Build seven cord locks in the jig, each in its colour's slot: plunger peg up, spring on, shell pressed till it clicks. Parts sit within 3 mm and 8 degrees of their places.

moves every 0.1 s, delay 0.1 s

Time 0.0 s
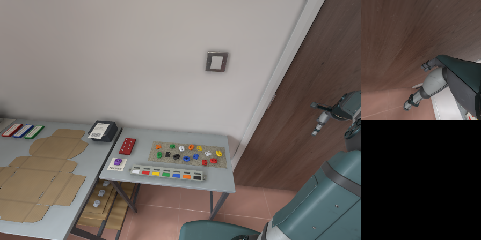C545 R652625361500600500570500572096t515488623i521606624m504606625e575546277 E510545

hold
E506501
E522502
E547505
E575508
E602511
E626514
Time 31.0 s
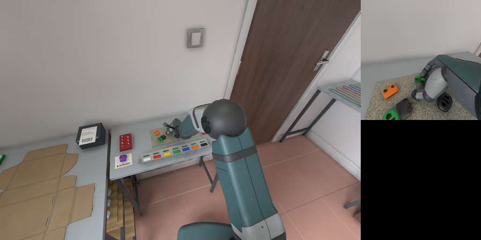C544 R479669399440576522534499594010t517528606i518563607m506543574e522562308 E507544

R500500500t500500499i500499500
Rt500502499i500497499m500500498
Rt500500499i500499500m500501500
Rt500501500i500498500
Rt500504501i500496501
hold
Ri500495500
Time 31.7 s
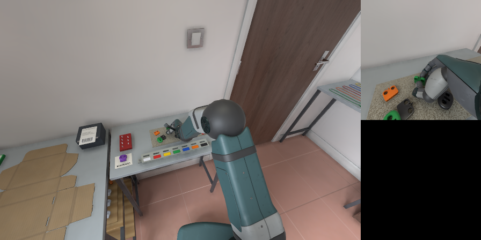C544 R479669399438574524536500593004t517532606i518559608m506544574e522562308 E507544

Rt500503500i501494500
Ri501494499
Rt500503499i501495499
Rt500499499i500499499
Rt500501498i500498498m500500498
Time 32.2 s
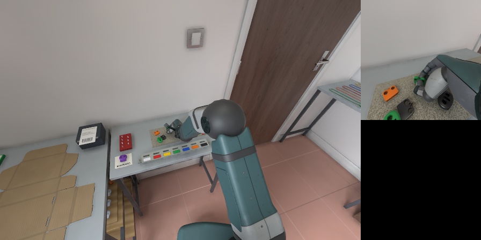C544 R479669399438574524536500593000t517536607i519553609m506544574e522562308 E507544

R500500500500499499500t501501498m500500497
R500500500497493490500t501503499i501497499
R499500501493485478500m500500497
R499499501493478472500m500500497
R500499500495475472500i500497499m500500497
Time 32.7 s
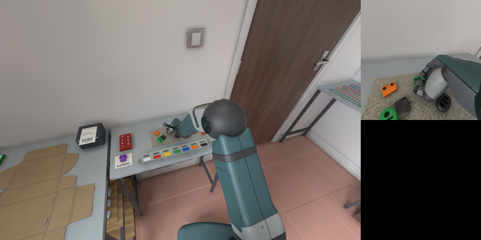C544 R479670399452587511522499598000t518535606i520553608m506544571e522562308 E507544

R500499500499473474500m500500497
R499499501502471475500
R499500501504469476500
R499500500505470478500
R499500499504479485500
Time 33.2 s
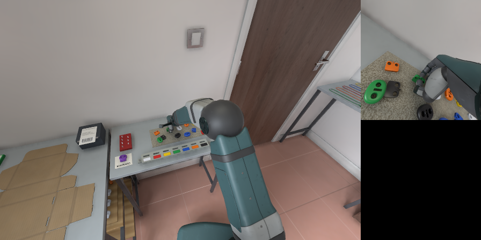C544 R481670399491600499475499597000t518535606i519552608m506544567e521563308 E507544

R499500500502491494500
hold
hold
hold
R500499500t500504498i501496497m500500498
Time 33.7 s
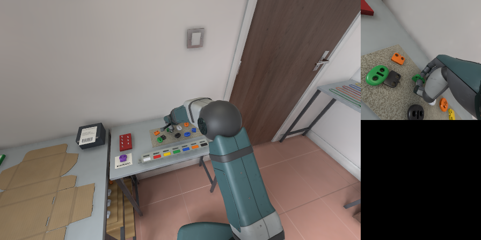C544 R481670399504600502457500590000t518535606i519552608m506544567e520563308 E507544

R500495500t500505498i501495497m500500497
R501490498
R504484488500501501500m500501498
R508480476500503503500m500501498
R513482459500505504500
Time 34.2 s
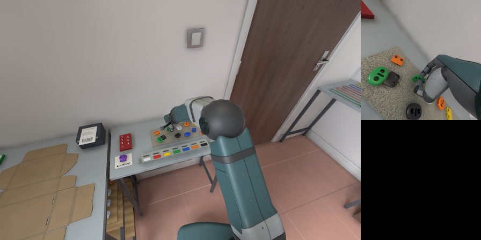C544 R482666397504600502457500591000t518536606i519552608m507544564e522560306 E507544

R517489446500506505500
R519496441501506506500
R518500443500506506500
R513504458500504504500
R507507475500502502500
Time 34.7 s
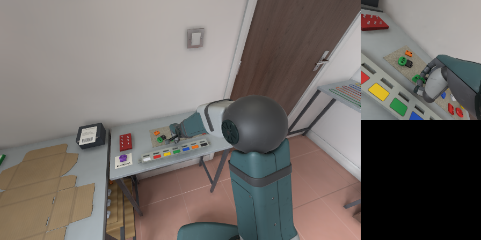C544 R490661371494600504467494594000t517536606i519552608m507545563e528545288 E507544

R503510490499501501500
R501510497
R500506500
R500502500
hold
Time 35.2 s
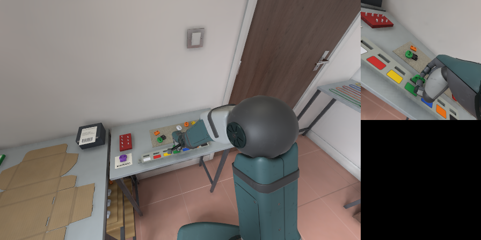C544 R491665364492600504469494595000t517536606i519552608m507545563e529545286 E507544

hold
R501502500501503503500
R501503500502506506500
R501504501502505505500
R501505500
R500506500
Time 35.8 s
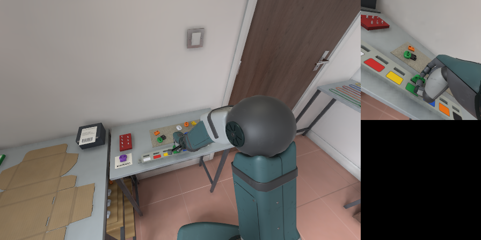C544 R491666364487599506475491596000t517536606i519552608m507545563e529545287 E507544

R499505500
hold
hold
hold
R500500500t500503499i500497498
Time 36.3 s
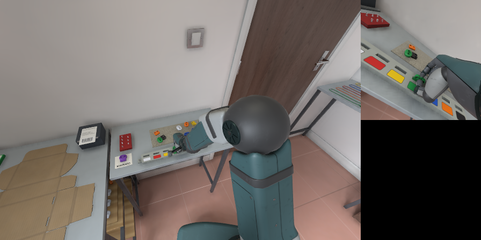C544 R491668364486599506475491596000t517535606i519552608m507545563e528546289 E507544

R500500500500501501500t500499500i500499500
Rt500498500i500502500
R500499500500500500500t500496500i499505500
R500490500t499490500i498514499m500500502
R502482501500499499500t499483500i498521499m500499507
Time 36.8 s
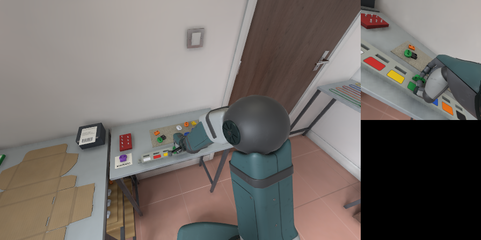C544 R491668364486599506476490597001t517533606i519554608m507545563e528546289 E507544

R510482507500499497500t499489500i498516500m500498507
R520487515500500495500i499509500m500499508
R531493523500499492500m500500505
R540496529500499490500m500500504
R546499533499498489500
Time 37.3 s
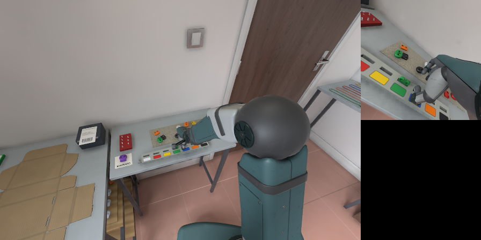C544 R499661370493600506474492596024t516520606i517574608m507543572e532544286 E507544

R548502534499498488500
R548505534500497489500
R546509532501497490500
R538514526500498492500
R528517519500498494500
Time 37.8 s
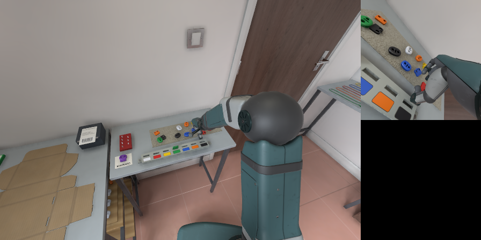C544 R523663387512599506469498595024t516520606i516574608m507543574e538549296 E507544

R516512510
R506504503501500499500
hold
hold
R503505506
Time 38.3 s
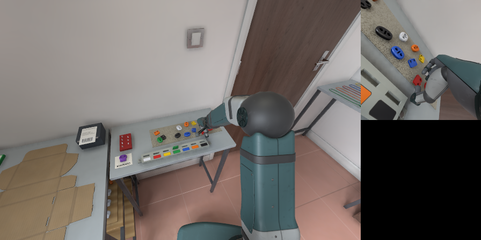C544 R531667392518598506468500595024t516520606i516574608m507543574e540552301 E507544

R505509510500501500500
R504512508
R502510503
R501506500
hold
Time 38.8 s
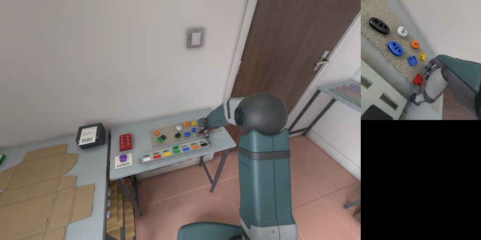C544 R532672395518598506469500595024t516520606i516574608m507543574e540556305 E507544

hold
hold
Rt501504500i501495500
hold
Ri501495500
Rt500503500i500495500
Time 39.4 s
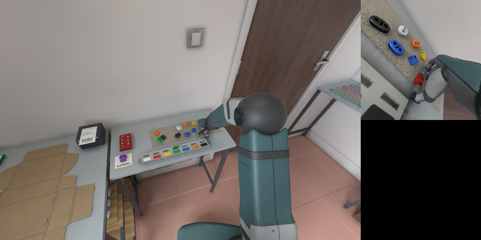C544 R532672395518598506469500595019t517523606i517570608m507543574e540556305 E507544

Ri500495500
Rt500503500i500495500
Rt500499500i500499500
Rt500501499i500498499m500500498
R498501500499506505500m500500497
R494501499497518514500t501504499i501497499m500500497
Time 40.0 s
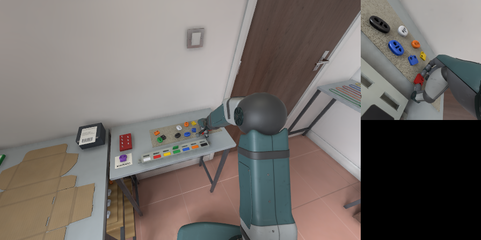C544 R532672395518598506469500595016t517524607i517566608m507543574e540556305 E507544

R491501498497527521500m500500497
R491501497498530524500m500500497
R492501497501531524500t500502499m500500497
R493502497504530525500i500496498m500500497
R494502497507528525500
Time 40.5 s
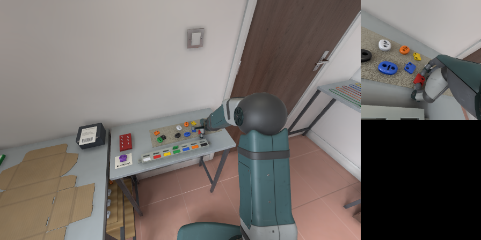C544 R527672394484599503513499599015t517525607i518567608m507543569e540555305 E507544

R495502497510527526500
R496502498513525527500
R497502498516522527500
R498502498514516522500
R500501499508508511500
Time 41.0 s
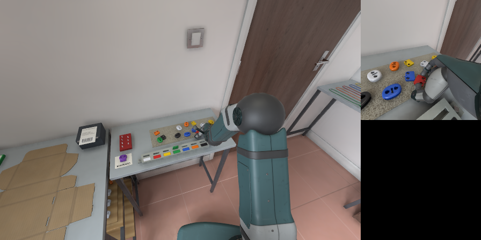C544 R523672394449578536557499582015t517525607i517567608m507543567e539557306 E507544

R500501500503502503500
Rt499501499m500501500
hold
R500496500m500500501
R500489500
